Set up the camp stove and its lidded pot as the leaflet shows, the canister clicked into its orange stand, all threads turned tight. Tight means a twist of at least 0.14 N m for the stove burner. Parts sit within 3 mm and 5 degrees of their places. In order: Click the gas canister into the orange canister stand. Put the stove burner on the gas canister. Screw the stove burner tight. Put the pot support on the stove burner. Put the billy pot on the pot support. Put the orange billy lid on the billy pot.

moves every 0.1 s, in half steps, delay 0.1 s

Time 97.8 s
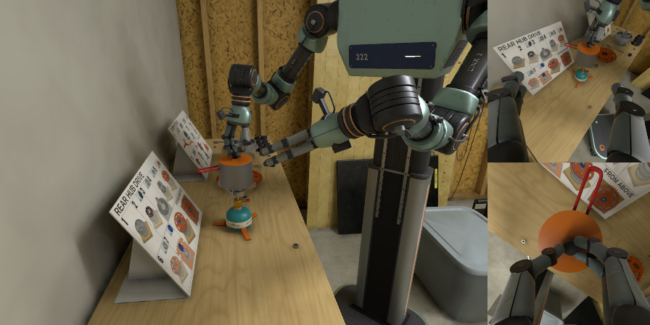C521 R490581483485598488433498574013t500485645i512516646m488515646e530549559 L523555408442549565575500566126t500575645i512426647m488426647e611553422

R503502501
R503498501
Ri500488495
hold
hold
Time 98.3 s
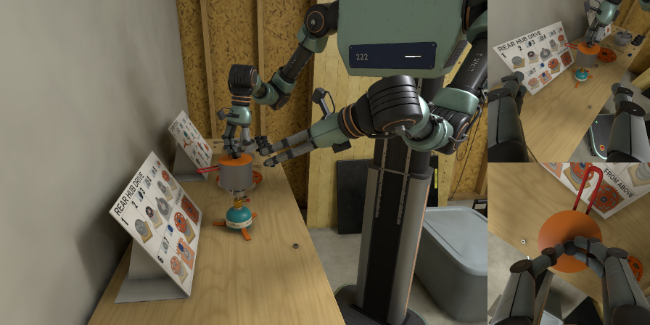C521 R490581483485598488433498574013t500485645i512516646m488515646e531549559 L523555408442549565575500566126t500575645i512426647m488426647e611553422

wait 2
Rt500510497i500491497m500493498
Rt500503499i500497499m500498499
Rt500499500i500501500m500501500
Rt500498500i500502500m500502500
Rt500497500i500503500m500503500
R503494501t500496500i500504500m500504500
R503476501t500487500i500513500m500514500
R505454497498496501500t500487500
R516442480492484505500m500509500
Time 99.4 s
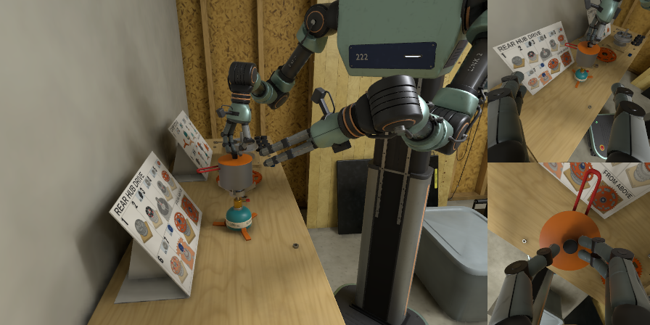C521 R490578483485598488433498574033t500475645i512525646m488525646e529548559 L523555408442549565575500566126t500575645i512426647m488426647e611553422

R529444460484470508500
R546468442476456511500
R556494428469448511500
R562512422464446511500
R565520423464448511500
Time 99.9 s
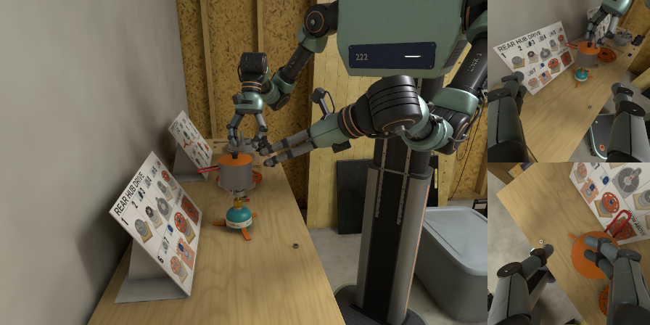C521 R500571469485592464411504546046t500468645i512531646m488531646e531550558 L523555408442549565575500566126t500575645i512426647m488426647e611553422

R566524422464450511500
R566524422464452511500
R565522423469458511500
R558520432475466509500
R546512446483480506500
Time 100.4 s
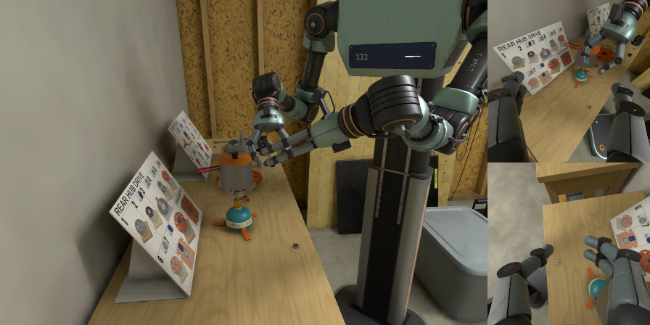C521 R517577447499575434400502504046t500468645i512531646m488531646e557563547 L523555408442549565575500566126t500575645i512426647m488426647e611553422

R536508463492490503500
R520502483
R507498496
hold
hold
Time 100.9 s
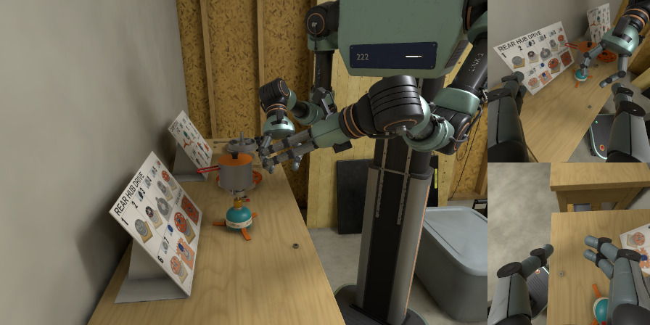C521 R522578440502572430400500496046t500468645i512531646m488531646e571566535 L523555408442549565575500566126t500575645i512426647m488426647e611553422

hold
hold
R489494519507514496500t500496500i500504500m500504500
R471490540516530492500
R452484559523542488500
